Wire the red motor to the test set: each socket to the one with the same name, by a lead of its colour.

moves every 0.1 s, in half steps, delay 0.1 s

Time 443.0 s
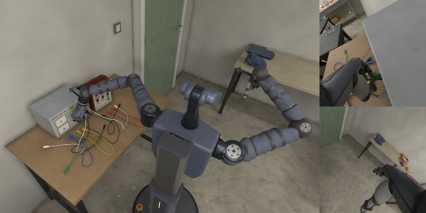C543 R643679480500600500549500587096t515488623i521606624m504606625r487607622l472604602e672664398 L378756483492596527544479588000t516461606i519447608m507456564r490459557l478459552e470693513

L488500511500500500500
L487500513500498500500r500498499
L484500513
L486500512500498500500
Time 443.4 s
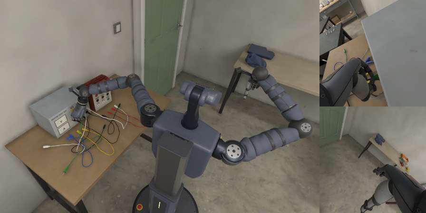C543 R643679480500600500549500587096t515488623i521606624m504606625r487607622l472604602e672664398 L377757484492596526542479588000t515461606i519447608m507455563r490457556l478458551e469694513

hold
hold
hold
L496500505500506503500
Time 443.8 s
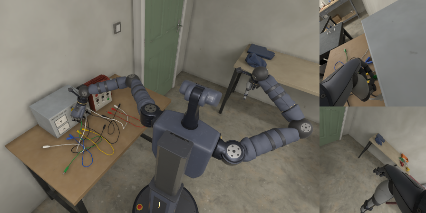C543 R643679480500600500549500587096t515488623i521606624m504606625r487607622l472604602e672664398 L376757484492596526541479589000t515461606i519447608m507455563r490457556l478458551e468694513

L501500498500510503500t506479484i505521483m500500502r500501502l500500501
L503500497t504493496i502506494m500501506r500504504l501502505
Lt502505499i499493499m500501509r500502508
Lt501507501i498491500m500500506r500501505l501502506
